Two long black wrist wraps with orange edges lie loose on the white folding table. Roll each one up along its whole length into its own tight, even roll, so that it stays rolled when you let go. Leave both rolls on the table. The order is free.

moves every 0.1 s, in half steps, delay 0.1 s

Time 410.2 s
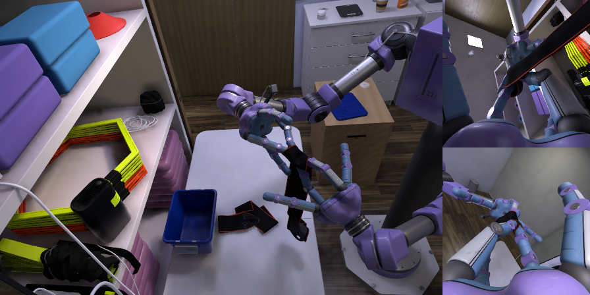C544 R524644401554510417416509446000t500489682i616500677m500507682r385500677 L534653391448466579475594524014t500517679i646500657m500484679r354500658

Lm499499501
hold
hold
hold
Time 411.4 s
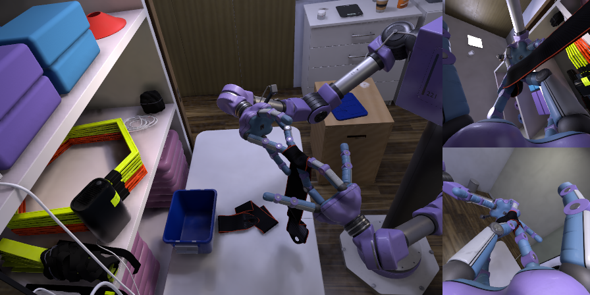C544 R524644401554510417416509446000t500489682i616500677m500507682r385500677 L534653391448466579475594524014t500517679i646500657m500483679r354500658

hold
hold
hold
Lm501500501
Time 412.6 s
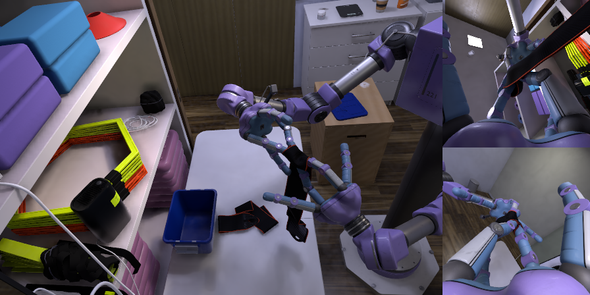C544 R524644401554510417416509446000t500489682i616500677m500507682r385500677 L534653391448466579475594524014t500517679i646500657m500483679r354500658

hold
hold
hold
hold
hold
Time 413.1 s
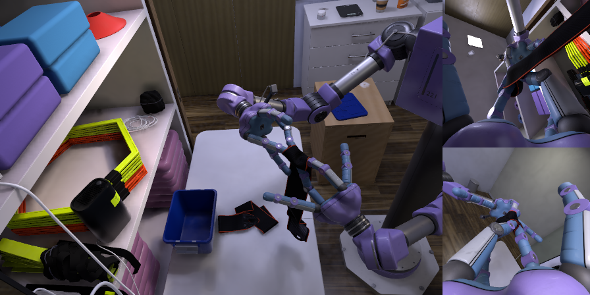C544 R524644401554510417416509446000t500489682i616500677m500507682r385500677 L534653391448466579475594524014t500517679i646500657m500483679r354500658

hold
hold
Lm500499500
hold
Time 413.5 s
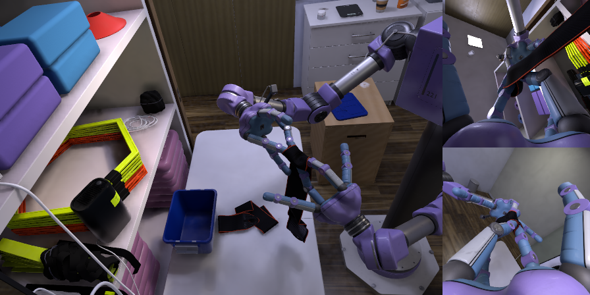C544 R524644401554510417416509446000t500489682i616500677m500507682r385500677 L534653391448466579475594524014t500517679i646500657m500483679r354500658

hold
hold
hold
hold
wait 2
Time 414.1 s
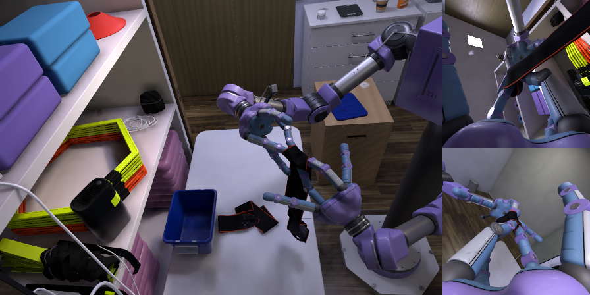C544 R524644401554510417416509446000t500489682i616500677m500507682r385500677 L534653391448466579475594524014t500517679i646500657m500483679r354500658

hold
Lm499500500
hold
hold
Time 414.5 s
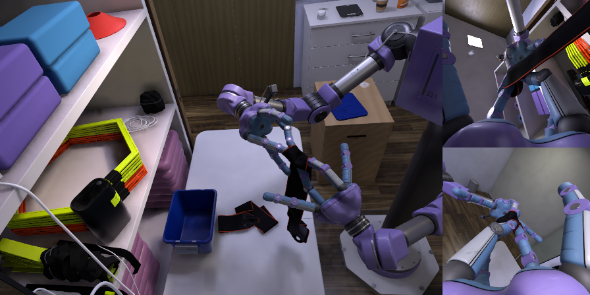C544 R524644401554510417416509446000t500489682i616500677m500507682r385500677 L534653391448466579475594524014t500517679i646500657m500483679r354500658

hold
hold
Lm500501500
hold
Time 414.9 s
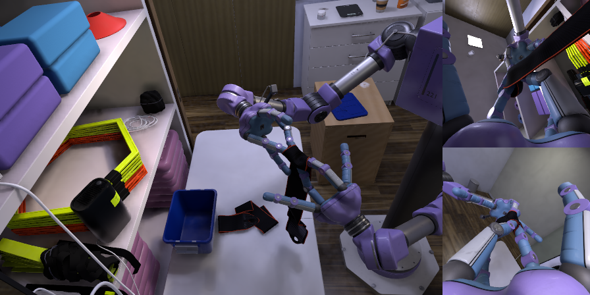C544 R524644401554510417416509446000t500489682i616500677m500507682r385500677 L534653391448466579475594524014t500517679i646500657m499483679r354500658

Lm501500500
hold
hold
hold
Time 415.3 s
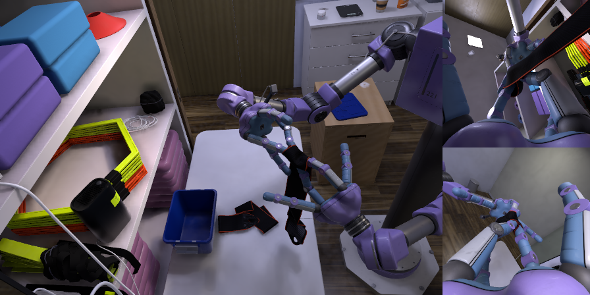C544 R524644401554510417416509446000t500489682i616500677m500507682r385500677 L534653391448466579475594524014t500517679i646500657m500484679r354500658

hold
hold
Lt500495500m500505500
L502502498
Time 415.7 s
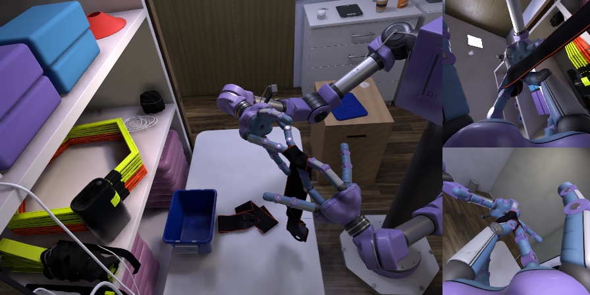C544 R524644401554510417416509446000t500489682i616500677m500507682r385500677 L534653391448466579475594524014t500517679i646500657m500484679r354500658

L504502496t500495500
L504502494t500495500m500505500
L502502496t500495500m500505500
L502504498t500495500m500505500
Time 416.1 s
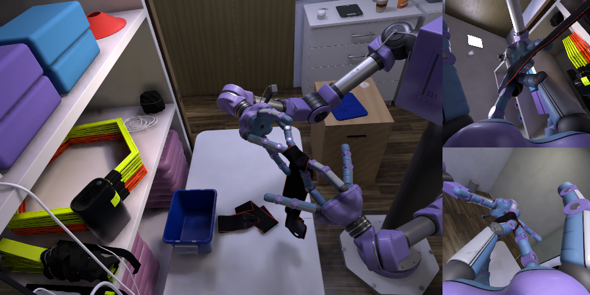C544 R524644401554510417416509446000t500489682i616500677m500507682r385500677 L535653390448466579475594524003t500511679i646500657m500488679r354500658

Lt500494499m500507501
Lt500492500m500508500
Lt500492499m500509498
L500500500t500491494i498500502m500514494r501500501
